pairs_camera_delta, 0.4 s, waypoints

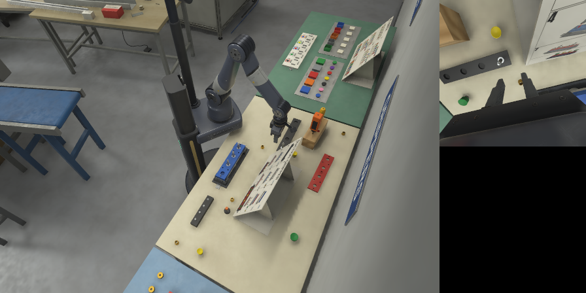R 310 -47 1524, 8 59 81, -49 73 -48, 38. Base. Camera 1356, -9 -59 -81

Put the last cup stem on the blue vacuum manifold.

position x=+42 y=+3 z=+31 rotation rx=+0.2 ry=+0.4 rz=-0.2 | base forward=+0 left=+0 turn_left=+0.0
